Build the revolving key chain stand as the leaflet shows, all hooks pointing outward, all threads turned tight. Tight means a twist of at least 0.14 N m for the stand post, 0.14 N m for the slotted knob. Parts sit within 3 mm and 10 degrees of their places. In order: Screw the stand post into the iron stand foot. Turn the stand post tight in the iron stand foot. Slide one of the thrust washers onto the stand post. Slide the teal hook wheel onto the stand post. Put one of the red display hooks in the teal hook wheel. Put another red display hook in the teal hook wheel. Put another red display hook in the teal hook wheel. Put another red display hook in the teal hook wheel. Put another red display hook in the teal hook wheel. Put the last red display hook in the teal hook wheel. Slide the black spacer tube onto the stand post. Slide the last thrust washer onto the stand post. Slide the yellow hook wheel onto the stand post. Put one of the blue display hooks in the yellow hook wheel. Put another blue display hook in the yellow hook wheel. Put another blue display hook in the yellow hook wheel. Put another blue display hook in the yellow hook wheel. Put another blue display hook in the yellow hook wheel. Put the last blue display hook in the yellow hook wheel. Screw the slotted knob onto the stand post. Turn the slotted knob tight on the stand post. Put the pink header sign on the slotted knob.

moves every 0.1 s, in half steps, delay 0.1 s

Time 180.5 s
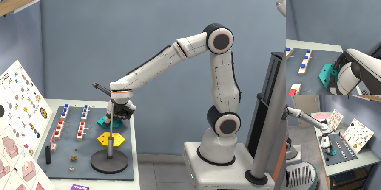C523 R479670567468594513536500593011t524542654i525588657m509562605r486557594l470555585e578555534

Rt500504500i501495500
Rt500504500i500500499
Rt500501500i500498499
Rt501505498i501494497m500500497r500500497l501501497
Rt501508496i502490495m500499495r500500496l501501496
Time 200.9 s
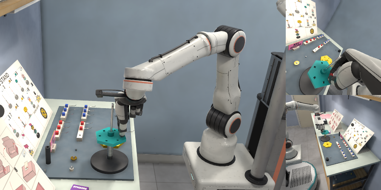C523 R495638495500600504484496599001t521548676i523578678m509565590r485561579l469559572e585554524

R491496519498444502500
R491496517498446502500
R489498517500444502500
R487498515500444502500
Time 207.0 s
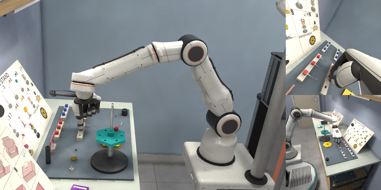C523 R450662541500600504492497600000t521552677i523581678m509562599r486557588l470556579e554566526

R504468498m500500496r500501496l500501497
R510454499m500500496r500501496l500501497
R522434493
R541420485500502500500m500500496r499501496l500501497
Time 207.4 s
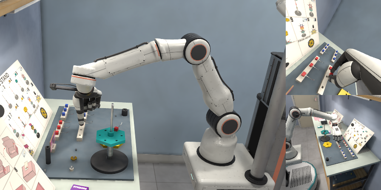C523 R450656541500600503492497600000t521552677i523581678m509562594r486558584l470558576e556564527

R562426476
R578440469m500501497r499502498l500501498
R588454465
R594464464500502498500
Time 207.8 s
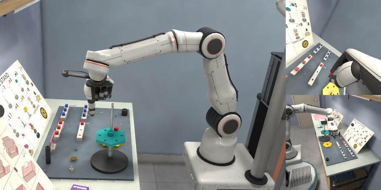C523 R462640536499600503493496600000t521552677i523581678m510562590r486559580l469559573e569558528

R597474462t502510497m500501499r500502499
R597480460
R595482456
R593482450
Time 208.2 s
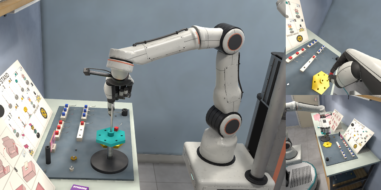C523 R485634526498600504493496600000t522552677i523581678m510564589r486561580l469559572e585553530

R582482439500502496500
R569484428
R533488420498502496500
R503492416
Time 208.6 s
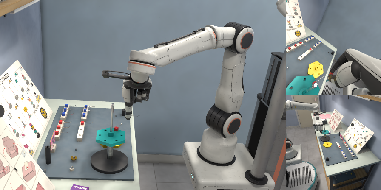C523 R500630515498600505494495600000t522552677i523581678m510564589r486561580l469559572e595552533

R479502419
R469512422
R475520446
R488522475498500500500
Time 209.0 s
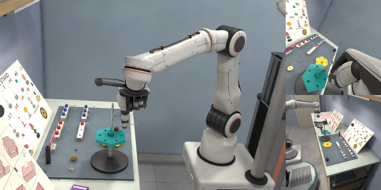C523 R496630495500600505495495600000t522552677i523581678m510564589r486561580l469559572e585554524

R496514494
R500504500
hold
hold
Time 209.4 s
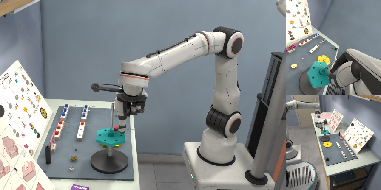C523 R496633493500600504495496600000t522552677i523581678m510564589r486561580l469559572e583555522

R500504502
R500510502
R502514502500498500500
R502514500
R502512500
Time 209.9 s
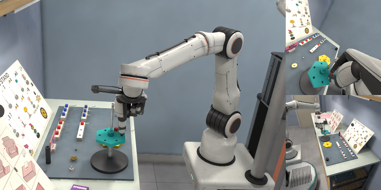C523 R495635493500600504495496600000t522552677i523581678m510564589r486561580l469559572e582555522

R500508502
R500504506500490500500
R499500510500476500500
R499498514500464500500
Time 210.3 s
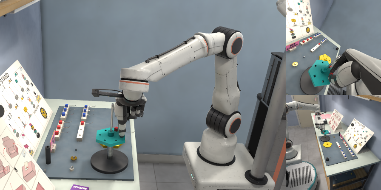C523 R495637493500600504491496600000t522552677i523581678m510564589r486561580l469559572e583555522

R497498518498454500500
R495498520498448502500
R493496520500448502500
R493496518500448502500
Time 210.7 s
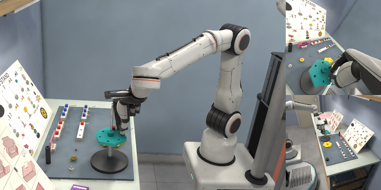C523 R495638496500600503465497593000t522552677i523581678m510564589r486561580l469559572e592552529

R491498517500448502500
R489498515498448502500
R487498513498450502500
R489496511500458502500
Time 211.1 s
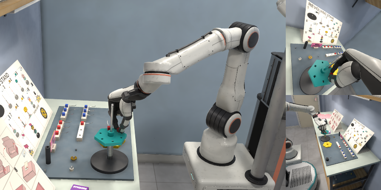C523 R492638500499600503428497569000t522552677i523581678m510564589r486561580l469559572e603552538

R492496507500470502500
R496498506498486502500
R500500504498496502500
hold
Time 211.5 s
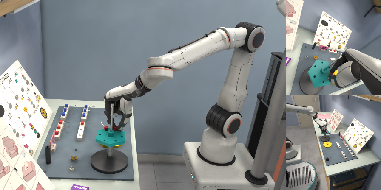C523 R490637501498600502414497550000t522552677i523581678m510564589r486561580l469559572e608552541

R500498500
hold
hold
hold
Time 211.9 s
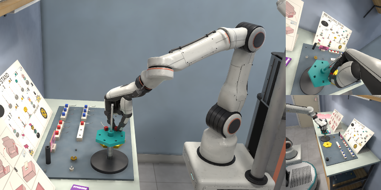C523 R490637501497600502414497550000t522552677i523581678m510564589r486561580l469559572e609552542

R498500502
hold
hold
R500498500
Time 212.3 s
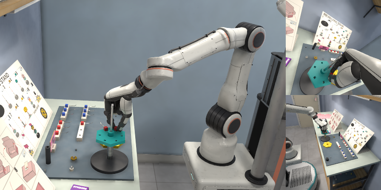C523 R490637501497600502414497550000t522552677i523581678m510564589r486561580l469559572e609552541

hold
Rt501505499i500496499
Rt501500500i500499500
Rt500499500i500501500
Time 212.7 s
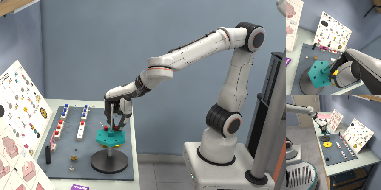C523 R490637501497600502414497550000t522552677i523582678m510564589r486561580l469559572e609552541

Rt500498500i500501500
Rt500498500i500502500
Rt501498500i500503500
Rt500497500i499504500
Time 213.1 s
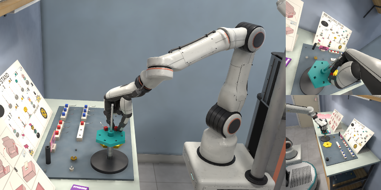C523 R490637501497600502414497550003t521549677i523584678m510564589r486561580l469559572e609552541

Rt500496500i499503500m500500503r500500504l501497503
Rm499498510r500499506l501497508
Rm499499507r500495507l500498506
R502494502m499499510r500497507l500499504
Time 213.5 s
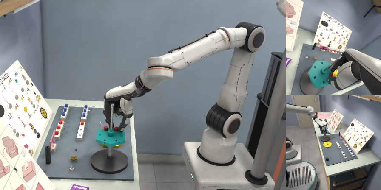C523 R490637501497600502414497550008t521546677i522587678m509563593r486561583l470556576e609552541

R502486502m500500508r500500505l500500502
R500474502r500501505l501500502
R500464504i499500500r500500503l501500502
R497462514500502500500m500500502l501500502
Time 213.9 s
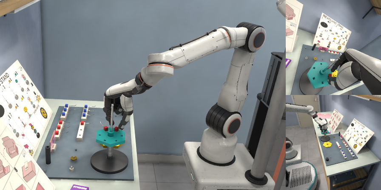C523 R490634501497600502414497550008t521545677i522587678m509562604r486558591l469556581e609552542

R490464531500504500500r500499502l500500503
R480478557500506500500
R471502578500510500500
R466524588500514500500l501500501
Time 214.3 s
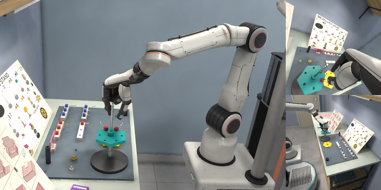C523 R487628508497600502415497553008t521545677i522588678m509562605r486557594l469556584e611552542

R462538590502516500500
R459544586502520502500
R451544581502528502500
R443544575502536502500
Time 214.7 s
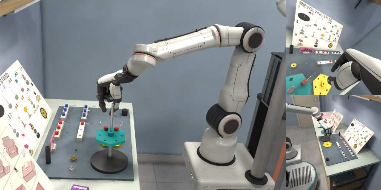C523 R478636529498600501423498564008t521545677i522588678m509562606r486557594l470556584e607552538

R434546568504542502500
R428546562504548500500
R424546555502554500500
R423548551502558502500
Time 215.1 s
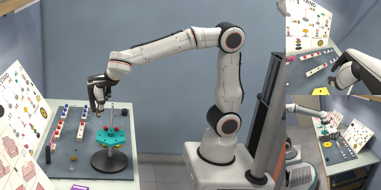C523 R464645543499600502448498586008t521545677i522588678m509562606r486557594l470556584e587553534

R427552546504558502500
R442552534504552502500
R467544520502536502500
R485536511502522502500
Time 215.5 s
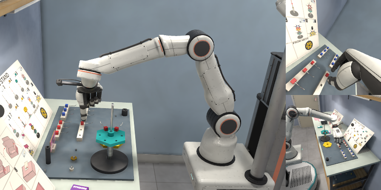C523 R450656552500600503486497599008t521545677i522588678m509562606r486557594l470556584e560562531

R498528504
R502524500
R502518500
R502514500
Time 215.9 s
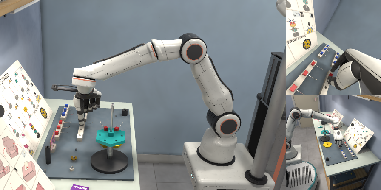C523 R449662553500600504492496600008t521545677i522588678m509562606r486557594l470556584e554565530

R502508500
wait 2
R502500500t500505500i501495500
R502498500
Rt500505500i501494500
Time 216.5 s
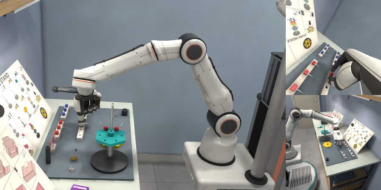C523 R448663552499600503492497600007t521546677i522587678m509562606r486557594l470556584e554565530

Rt500505500i500495500
Rt500505500i500495500
Rt500503499i500497499
Rt501506497i501494497m500500497r500500497l500500498
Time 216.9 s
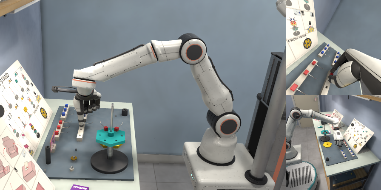C523 R448663552499600504492496600000t521551677i522582679m509562606r486557594l470556584e554565530

Rt501509496i502490496m500499495r500500496l501500496
Rt501510497r500500496
Rm500500495r500500496l501501496
Rm500500495r500500496l501501496
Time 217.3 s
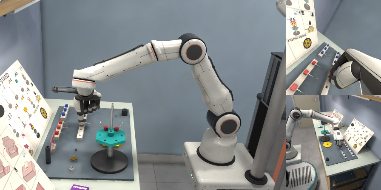C523 R449663552500600504492496600000t521551676i523581678m509561601r486557590l470556581e554566530

Rr500500496
Rm500500496r500501496l500501497
Rm500500496r499501496l500501497
hold
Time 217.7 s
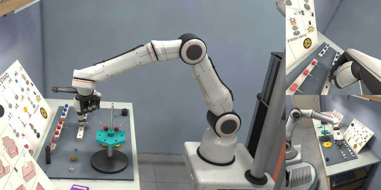C523 R449663552500600504492496600000t521551676i523581678m509562596r487557586l470557577e554566530

Rm500500496r499501496l500501497
R504494500
R502490500m500501497r500502498l500501498
R502484500
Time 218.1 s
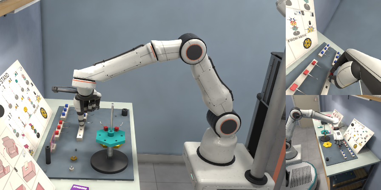C523 R449663552499600504492496600000t521551676i523581678m509562592r486558581l469559573e554565530

R502480500m500502498r500502499
R504466498
R506450496r499502499
R519432485500502498500
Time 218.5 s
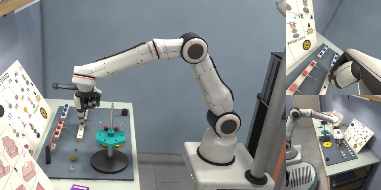C523 R449660552500600504492496600000t521551676i523581678m509564590r486560580l469559573e555564530

R534418470
R551418455
R566430444
R574444436500502500500
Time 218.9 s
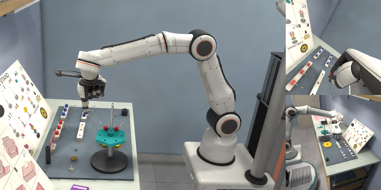C523 R455643546500600504492496600000t521551676i523581678m509564589r485561580l469559572e563560529

R578456431
R581466429
R583470427
R583472427498502496500
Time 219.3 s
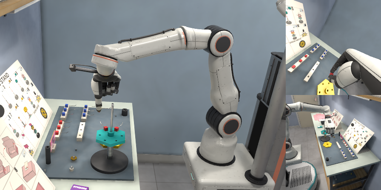C523 R471633532498600504493496600000t521551676i523581678m509564589r485561580l469559572e577555528

R579474425
R575476420
R569476416
R551480417
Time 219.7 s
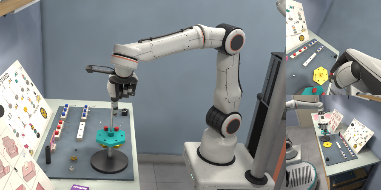C523 R488627515499600504494496600000t521551676i523581678m509564589r485561580l469559572e587553529

R529486420498502498500
R510506431
R499534448
R496548468
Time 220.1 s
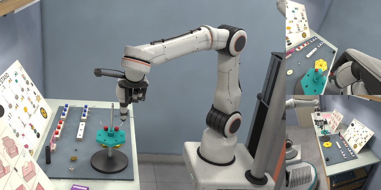C523 R496624498499600504495496600000t521551676i523581678m509564589r485561580l469559572e585554525

R499542486498500498500
R500526498
R502512502
hold
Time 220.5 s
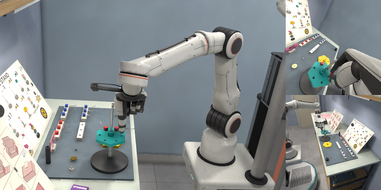C523 R495633493500600504495496600000t521551676i523581678m509564589r485561580l469559572e582555521

hold
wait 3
R500498504
hold
hold
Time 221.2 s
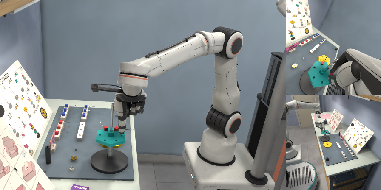C523 R495633493500600504495496600000t521551676i523581678m509564589r485561580l469559572e582555521

hold
R502504500500502500500
R502510500
R502514502500502500500t502509497
R502512502
